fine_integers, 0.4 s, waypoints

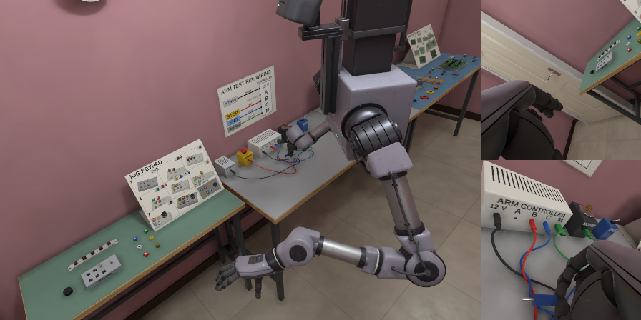R 156 -526 66, 3 2 -100, -10 -99 -2, 0, tips 14 37 108, 21 51 110, 5 44 68, -12 41 60, -27 38 55. L 442 383 263, 43 27 -86, -89 26 -37, 96, tips 15 12 123, 26 -105 124, 5 -106 125, -16 -106 122, -40 -102 103. Base. Camera 351 886 1067, 5 -82 -58, -99 2 -12
15615,-52609,6621,-31187,1569,-523,0,1425,3679,10843,2120,5099,10956,500,4421,6806,-1153,4128,6040,-2729,3831,5462,44199,38319,26348,-16479,20273,-865,9600,1503,1197,12309,2592,-10543,12444,500,-10619,12530,-1612,-10634,12168,-3972,-10202,10318,0,0,0

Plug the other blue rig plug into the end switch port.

12687,-61630,6599,-30609,6585,-538,0,1621,4181,10641,2120,4596,10652,500,4420,6638,-1153,4128,5940,-2729,3931,5362,44190,38290,26343,-16481,20261,-856,9600,1500,1195,12310,2592,-10540,12445,500,-10616,12531,-1612,-10634,12168,-3972,-10201,10319,2,4,0
